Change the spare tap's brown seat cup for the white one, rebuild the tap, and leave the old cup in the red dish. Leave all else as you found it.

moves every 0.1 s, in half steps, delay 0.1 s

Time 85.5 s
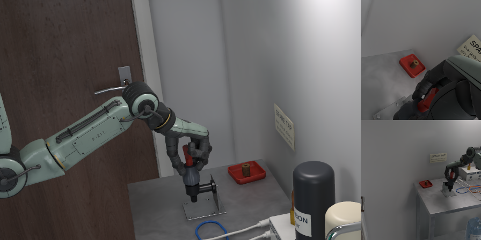C523 R485669576500600500583500556025t520534648i532578650m508578650r486551568e385634525

R499500502498558499500
R499498502498558499500
R499500502498560499500
R499500502500562500500
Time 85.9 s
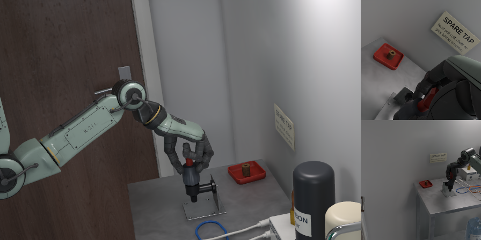C523 R485669576500600500599500515025t520534648i531579650m508578650r486552568e384634524

R499500502500566500500
R501500503499570502500
R501500503499574502500
R501500503499576502500
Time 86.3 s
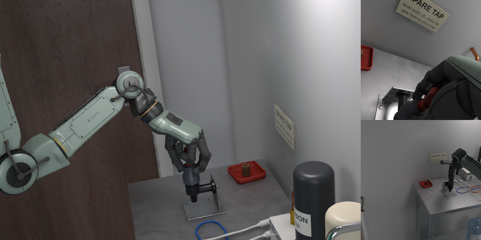C523 R485670576501600501594500465025t520534648i531579650m508578650r486552568e391634529

R501500503497572501500
R502498501498558503500
R502498501498532503500
R500498500499510502500
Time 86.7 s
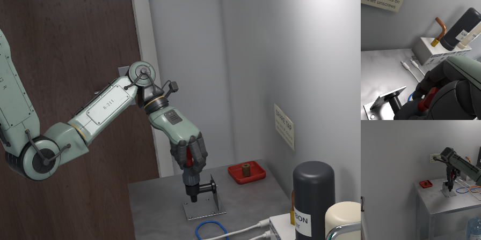C523 R485670576501600500564500423025t520534648i531578650m508578650r486552568e401632539

hold
hold
Rt502513497i499494498m500494498
Rt500503500i500499500m500499500
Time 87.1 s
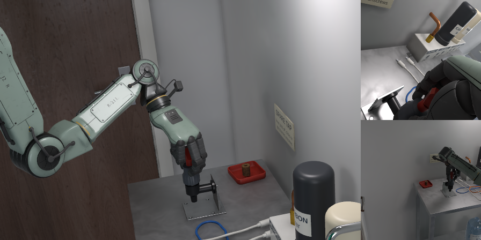C523 R485670576500600500561500421025t520534648i531578650m508578650r486552568e402632540

R500500500500498500500t500499500i500501500m500501500
hold
Ri500501500m500501500
R500500500500494500500t500499500i500501500
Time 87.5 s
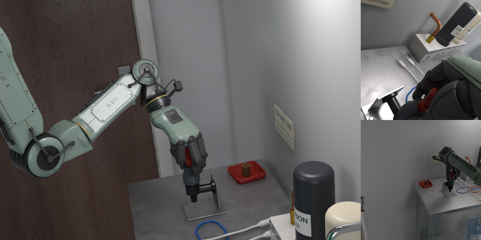C523 R485669576500600500562500421029t520532649i531580650m508580650r486552568e402632540

R500500500500472500500t500497500i500504500m500504500
R500500500500448500500t500494500i500505500m500506500r500498504
R498500499500432500500t500496500i499504500r500497507
R497500498500424500500m500502500r500497508
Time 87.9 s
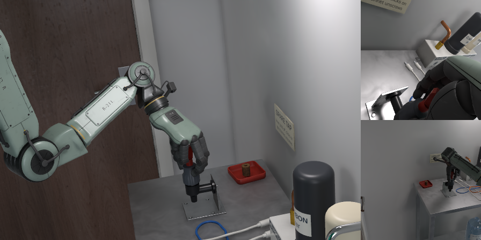C523 R485670577500600500576500436036t520529649i531584650m508584650r487551569e398633536

R499498497501424498500r500499506
R501498498501428498500m500499500r500499505
R500500500501432498500r500500503
R500500500501438498500
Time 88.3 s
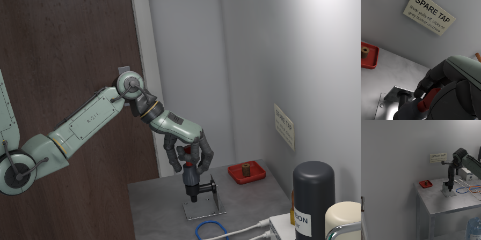C523 R485669576500600499599500486040t519527649i531586650m508586650r487549578e388634526

R501500498503440499500
R499500497502442501500
R500500500500442500500
R502500501501442498500
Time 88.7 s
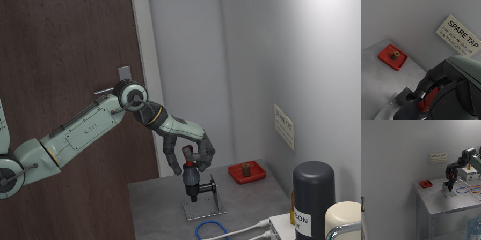C523 R485669576500600500595500532040t519527649i530586650m508585650r487549579e384634524

R503500499501442498500
R501500498500440500500
R499500497499438502500
R501500498499436502500
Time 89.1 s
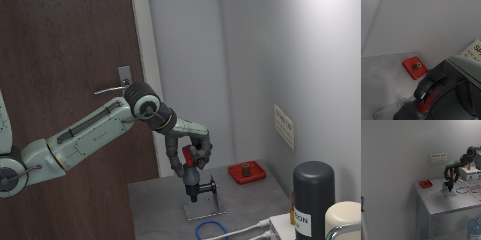C523 R485670576501600500571500570040t519527649i530586650m508585650r487549579e387634526

R503500499502430501500
R500500500501424503500
R500500500499418502500
R503500499499416502500t500502500i500497500m500497500
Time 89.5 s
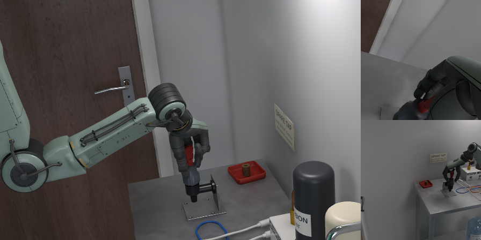C523 R485669576500600500526499597040t519527649i530586650m508585650r487549579e400633529

R503500499499424502500t500505500i500494500m500495500
R500500500499438502500t500505500i500494500m500494500
R500500500499466502500t500505500i500494500m500494500
Rt500504500i500499500m500498500
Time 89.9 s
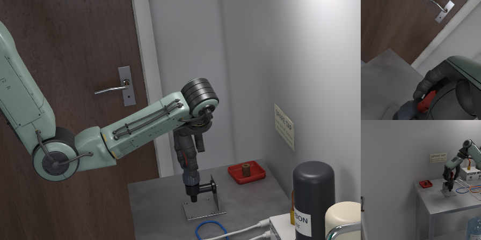C523 R486669576501600501470500595031t520531649i531581650m508580650r487549579e417629532

R498500499t500503499i500497499m500498499
Rt500511497i499493498m500495497r500500498
R498500499500502500500t501517495i499490497m500491496r500500496
R498500499500508500500t501518495i499490497
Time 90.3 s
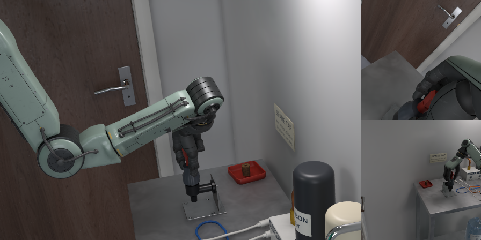C523 R486670576500600500466500594028t520532649i531579650m508579650r487549579e418629532

R498498499500530500500t501518495i499489497m500490497r500500497
R498498499500554500500t502518495r500500497
R498500499500574500500r500500497
R498500499500584500500r500501497
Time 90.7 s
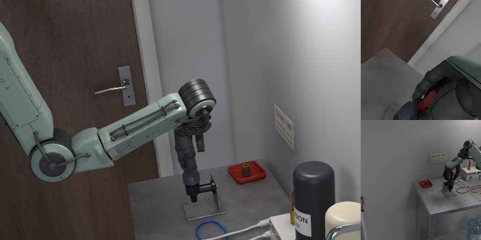C523 R485670576500600500488500599026t518533648i531578650m508578650r487549574e412631531

R498500499498582499500t504518495r500501497
R498500499499578497500
R498500499501574498500r500501497
R497498501501566498500
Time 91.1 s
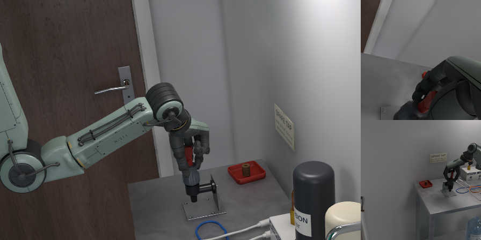C523 R485670576500600500547500588026t519533648i531578650m508578650r487550570e395634528

R497500501498562499500
R499500502498562499500t504518495r500501499
R499498502500560500500
R497500501500558500500
